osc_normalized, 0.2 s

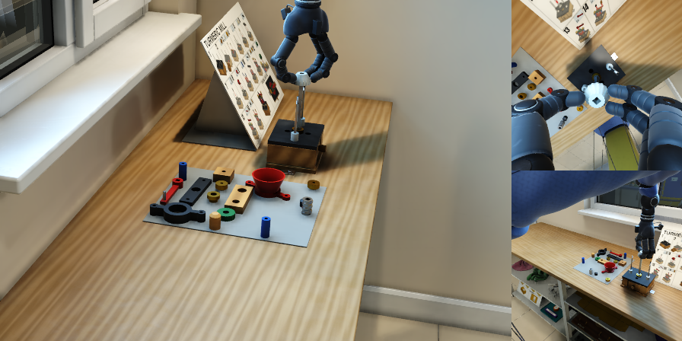R 762 -278 201, -1 -1 -100, -60 -80 1, 32, tips 0 -29 159, 15 26 161, -15 25 160. Base. Camera 261 1483 814, 29 -86 -42, -94 -35 6

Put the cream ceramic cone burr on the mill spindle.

[-0.001, -0.003, -0.071, 0.000, 0.000, 0.000, 0.77, 0.000, 0.000, 0.000, 0.000, 0.000, 0.000, 0.000, 0.000, 0.000, 0.000, 0.000, 0.000]
